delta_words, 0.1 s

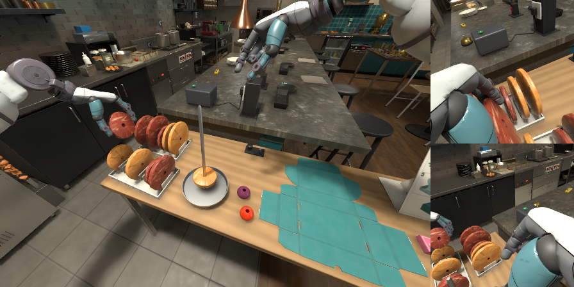R 82 120 437, -54 82 -19, -33 0 94, 31, tips 21 22 153, 22 93 155, 9 54 93. L -381 343 508, 27 95 -12, -40 0 -92, 95, tips 22 -4 154, 30 -116 156, 5 -122 155. Base. Head 6 41. Camera 623, 0 66 75, 100 0 0

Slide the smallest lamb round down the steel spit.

R right 0 close 1t501501500i500501500m500500500 L right 30 up 48 near 1 tipnear 3 ccw 1 tipright 7 close 15t499490500i500501500m501510500 B500500500 E501500
